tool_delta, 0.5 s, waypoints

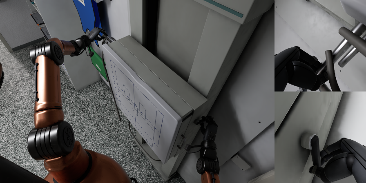R 302 761 425, -3 42 90, 43 -81 40, 9, tips 12 28 104, 18 47 105, 3 51 105, -10 38 100. L -200 625 928, 62 54 57, -39 84 -37, 0, tips 14 -31 103, 17 -40 104, 4 -37 104, -10 -37 102. Camera 2081, -2 78 62, 100 2 0

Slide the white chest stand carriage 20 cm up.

R504467499529503533491t506529486i498481490m501484492r500502501 L498497493501499500500t503471484i499515492m500507494r501503498
